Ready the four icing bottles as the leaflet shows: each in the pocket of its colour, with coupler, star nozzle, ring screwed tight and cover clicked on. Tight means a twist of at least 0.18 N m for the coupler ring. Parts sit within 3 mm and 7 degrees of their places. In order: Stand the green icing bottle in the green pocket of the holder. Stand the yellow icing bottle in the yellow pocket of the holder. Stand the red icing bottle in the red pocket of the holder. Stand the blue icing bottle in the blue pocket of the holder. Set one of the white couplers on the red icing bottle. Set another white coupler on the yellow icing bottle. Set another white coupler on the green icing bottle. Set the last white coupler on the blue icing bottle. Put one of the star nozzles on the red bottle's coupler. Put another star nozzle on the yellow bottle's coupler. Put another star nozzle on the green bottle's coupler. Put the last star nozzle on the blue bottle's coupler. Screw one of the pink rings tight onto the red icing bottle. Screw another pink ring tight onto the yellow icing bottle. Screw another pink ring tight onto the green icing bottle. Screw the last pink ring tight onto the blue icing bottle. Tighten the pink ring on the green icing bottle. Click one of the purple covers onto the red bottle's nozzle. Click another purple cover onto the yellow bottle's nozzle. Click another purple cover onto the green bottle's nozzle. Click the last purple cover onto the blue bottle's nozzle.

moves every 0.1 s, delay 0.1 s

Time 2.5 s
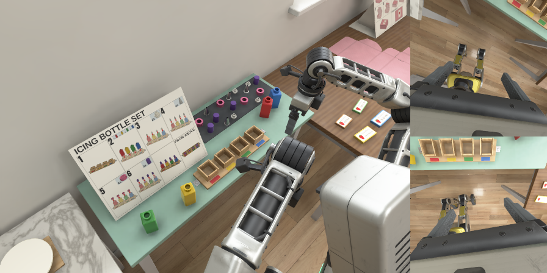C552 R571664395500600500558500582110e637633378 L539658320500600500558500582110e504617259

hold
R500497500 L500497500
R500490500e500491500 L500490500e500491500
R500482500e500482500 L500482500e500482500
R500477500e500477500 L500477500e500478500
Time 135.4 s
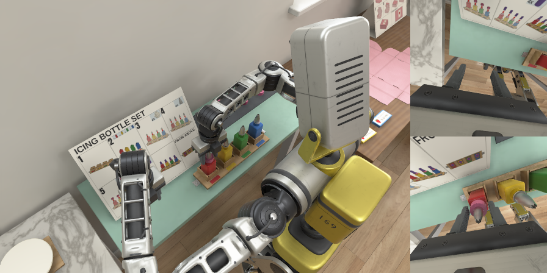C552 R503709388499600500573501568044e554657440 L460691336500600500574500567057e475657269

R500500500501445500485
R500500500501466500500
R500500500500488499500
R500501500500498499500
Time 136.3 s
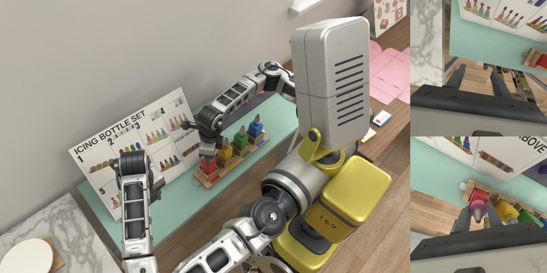C552 R503709388499600500518500598034e554658440 L460691336500600500574500567057e475657269

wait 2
R501501500500524500500
R501501500500547500500
R500501500500556500500
R500501500500557500500
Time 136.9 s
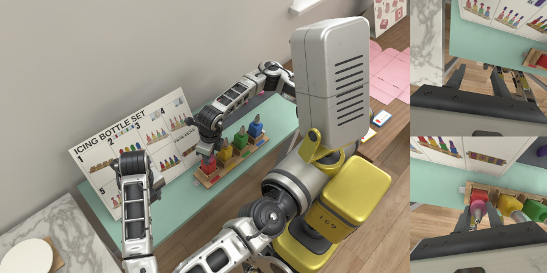C552 R504709388499600500549500587034e554657440 L460691336500600500574500567057e475657269

R500501500500557500500
R500501500500557500500
R500501500500557500500
R500501500500557500500
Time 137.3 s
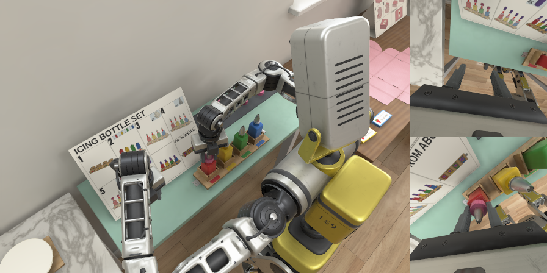C552 R503709388499600500598501520034e554657440 L460691336500600500574500567057e475657269

R500501500500557500500
R500501500500557500500
R500501500500557500500
R501501500500557500500
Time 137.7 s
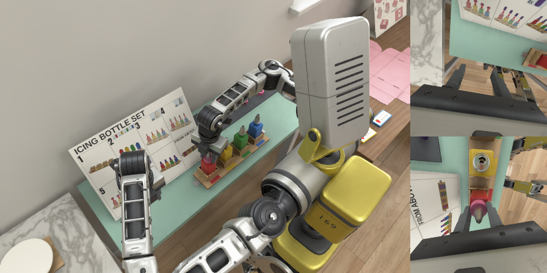C552 R503709388500600500580500440034e554656439 L460691336500600500574500567057e475657269

R501501500500557500500
R501501500499557500500
R500501500499557500500
R500501500500557500500e500502500
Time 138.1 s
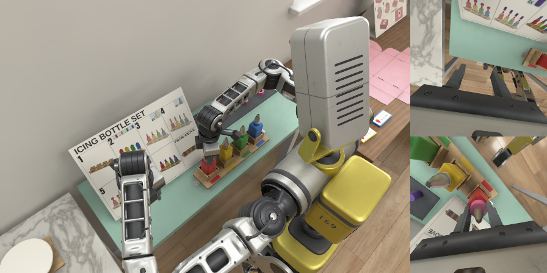C552 R503709388499600500508500400034e554655440 L460691336500600500574500567057e475657269

R500501500500557500500
R500501500500557500500
R500501500500557500500
R500501500500556500500
